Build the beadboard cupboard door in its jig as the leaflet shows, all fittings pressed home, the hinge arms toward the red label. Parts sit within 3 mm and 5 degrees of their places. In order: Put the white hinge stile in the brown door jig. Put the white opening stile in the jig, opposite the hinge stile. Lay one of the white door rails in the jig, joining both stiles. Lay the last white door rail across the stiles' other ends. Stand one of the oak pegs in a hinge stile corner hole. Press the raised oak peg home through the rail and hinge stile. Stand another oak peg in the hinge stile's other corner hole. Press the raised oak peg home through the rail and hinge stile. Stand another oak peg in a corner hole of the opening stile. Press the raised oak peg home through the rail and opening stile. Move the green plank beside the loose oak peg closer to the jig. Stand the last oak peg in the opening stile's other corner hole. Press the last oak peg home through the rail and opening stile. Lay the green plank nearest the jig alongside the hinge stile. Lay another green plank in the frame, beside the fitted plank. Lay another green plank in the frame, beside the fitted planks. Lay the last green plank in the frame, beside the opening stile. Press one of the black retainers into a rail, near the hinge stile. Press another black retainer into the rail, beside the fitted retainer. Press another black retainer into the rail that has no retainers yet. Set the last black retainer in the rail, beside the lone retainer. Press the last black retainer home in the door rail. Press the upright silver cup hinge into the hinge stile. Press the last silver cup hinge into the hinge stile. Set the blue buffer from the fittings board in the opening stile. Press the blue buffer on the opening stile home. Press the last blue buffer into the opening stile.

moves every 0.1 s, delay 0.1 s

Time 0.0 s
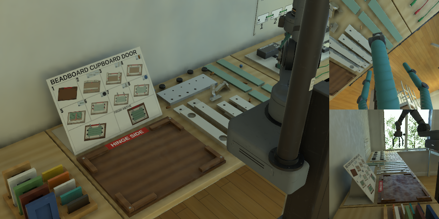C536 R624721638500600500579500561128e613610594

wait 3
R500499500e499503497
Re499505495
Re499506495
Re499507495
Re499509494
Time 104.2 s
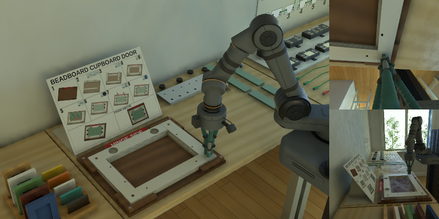C536 R540773563501600500504500600002e576653562

R501478502501500500520
R502477510502504499500
R501481521503509498500
R502487533505513497500
R503490541507515497500
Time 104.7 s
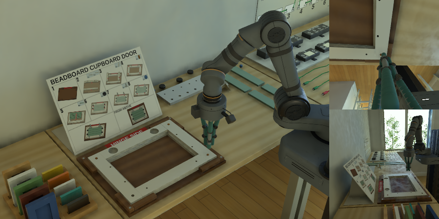C536 R540763569502600503513497599018e582650565

R504492546507516498500
R504492551507517498500
R504493553508517498500
R504494554508516499500
R504495554508515499500
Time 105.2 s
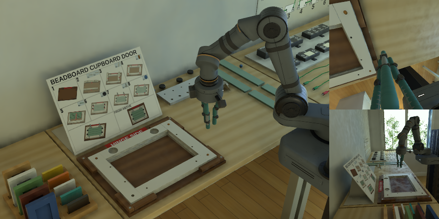C536 R543758596509599514542483589022e582651574

R504496555508514499500
R504497554508513500500
R504497554508513501500
R504497554508513501500
R504499554508513501500
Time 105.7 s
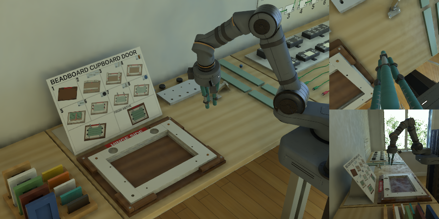C536 R546756625515596524564472572022e578654587

R504500554509513501500
R504500554509513501500
R504501554509512501500
R503503554509512502500
R503504553509512503500
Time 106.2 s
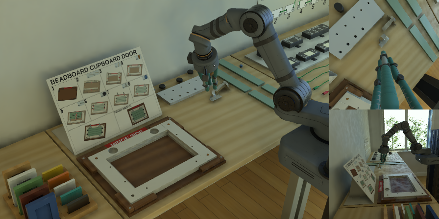C536 R549757658522592534580463547022e574662601

R504505553509512503500
R503507553510512503500
R503508554511513503500
R503510553511513504500
R503512552511513504500
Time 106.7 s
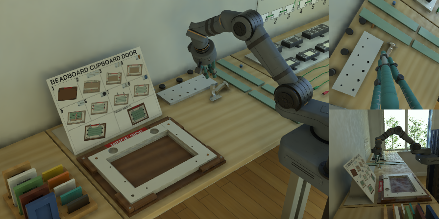C536 R552760684527587542590461521022e570674617

R503514549512513504500
R501517546512512505500
R501518540512511505500
R502519534511509504500
R502518523507505503500
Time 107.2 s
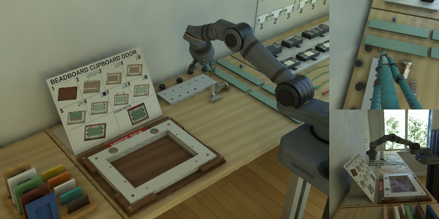C536 R554769709533579551594467491022e567694630

R502516514
R500509506
hold
hold
hold
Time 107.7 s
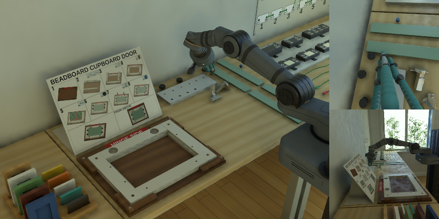C536 R555774714533578553594469487022e567698632

R500490500
R500481500499499500540
R504481498495496500540
R510487498490493500540
R514493498486491501540
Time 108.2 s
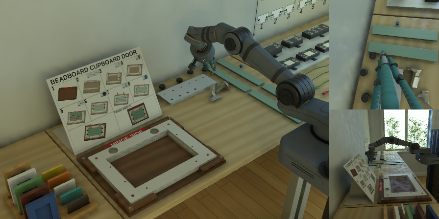C536 R556767713531580551595468493031e571692633

R515497497485489501540
R516499496485488501539
R516500495485488502500
R518501495486489502500
R519502495486489503500
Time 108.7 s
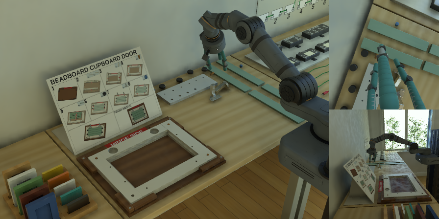C536 R565766711519592533594473521075e583685639

R518503495486488503500
R518503496486487504500
R517504496487487505500
R516504496487488505500
R515506496487488505500
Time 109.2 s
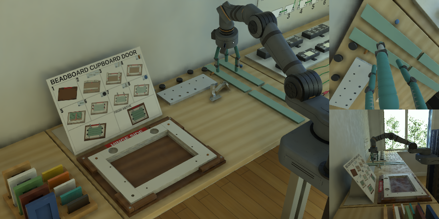C536 R574767709507599513587488548083e596686648

R513509496488488505500
R508514497493492504500
R503516499497497502500
R500511499
hold
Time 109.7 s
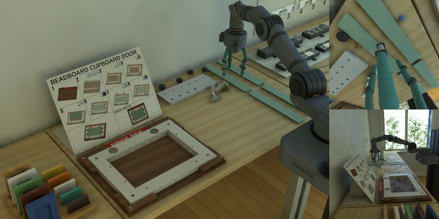C536 R579773707499600499579501561083e601693654

hold
hold
R500507500501501499500
R500514499
R500515499
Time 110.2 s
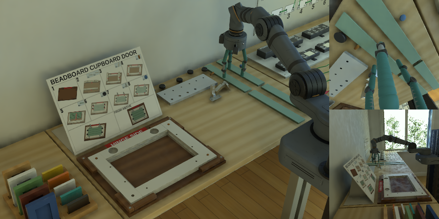C536 R579776707500600500580500560083e601692654

R500511500
R500506500
R500502500
hold
hold
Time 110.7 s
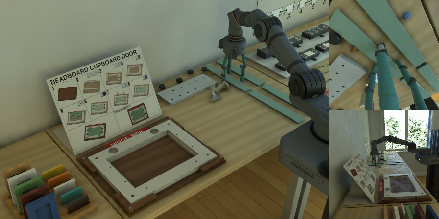C536 R579780707500600500580500560083e600693654

R500500500500500500470
hold
hold
hold
hold
hold
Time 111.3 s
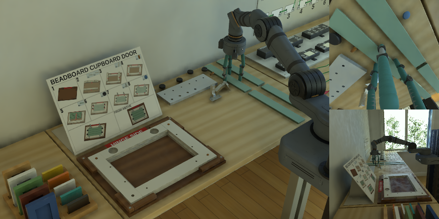C536 R579780707500600500580500560066e600693654

R500498500
R500488500
R500477499
R499471494
R498469487
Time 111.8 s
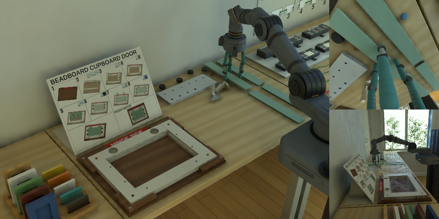C536 R579772706500600500580500560065e601689652

R494471473
R492475460
R491480452
R491484450
R491489450
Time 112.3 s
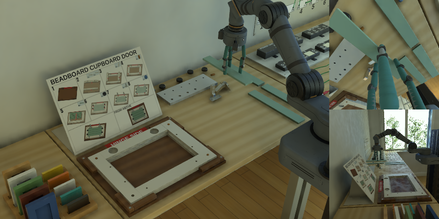C536 R575760688500600501580500560065e600667635

R490491449
R490494449499499500500
R490496448
R490498449
R490500449e494488465
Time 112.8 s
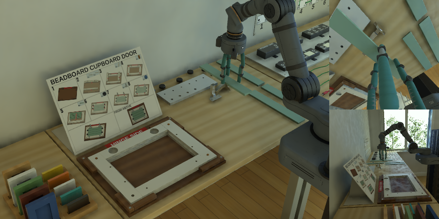C536 R569756660499600501580500560065e598655614

R490503449
R490505448
R490507449
R490508450
R490511450
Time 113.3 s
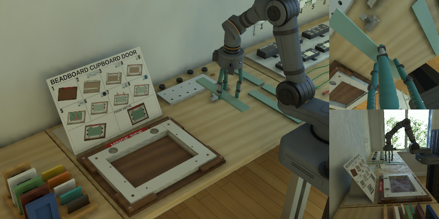C536 R563759632500600501580500560065e596650596

R490514450
R491517452
R491519454
R492522458499499500500
R493523464
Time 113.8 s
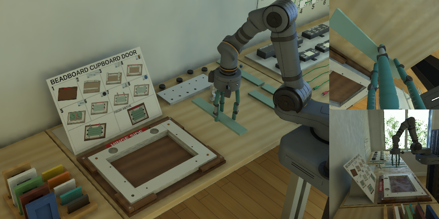C536 R558768606500600501580499560065e588650584

R495522477
R498518490
R500510498
hold
hold
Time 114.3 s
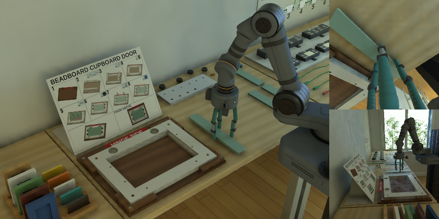C536 R556777598501600500579500561065e581652583

hold
R500503500
R500506500
R500506499
R500505499
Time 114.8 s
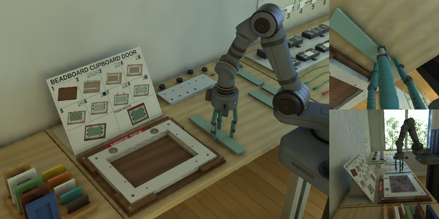C536 R556779598501600500579500561065e580653584

R500503500
R500501500
hold
hold
R500500500500500500513
hold
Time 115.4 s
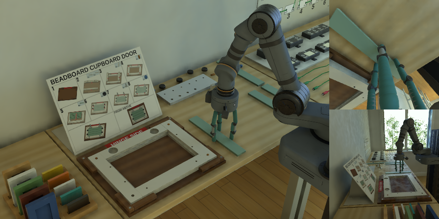C536 R556780598500600500579500561065e579654584

hold
hold
hold
hold
R500495500
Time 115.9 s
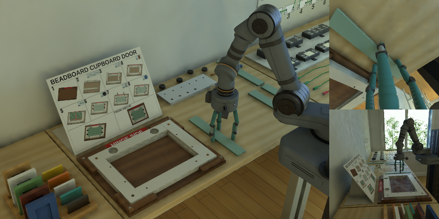C536 R556780598501600500579500561078e579654585

R500485501
R500478507501500500477
R499478517502501501500
R497481531503502502500
R495483544503502503500
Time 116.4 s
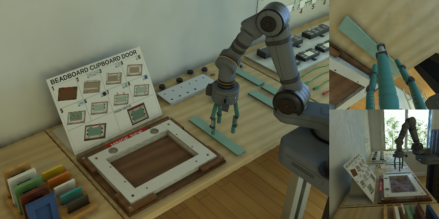C536 R556771603499600502580500560069e588650583

R495484551504502503500
R495486553504502503500
R495488553504502503500
R495489553504502503500
R495490553504502504500
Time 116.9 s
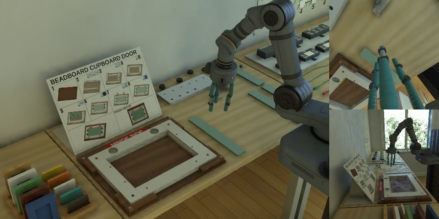C536 R553763631494599508582500557055e591651596

R495491553504502504500
R494492554504502503500
R494494554504502503500
R495495553504502503500
R495496553504502504500
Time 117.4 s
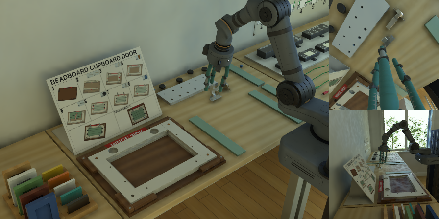C536 R551759660489598515584502554055e591657612

R494498554504502504500
R494500554504502504500
R494502554504502504500
R495504554504502504500
R495508553505502504500
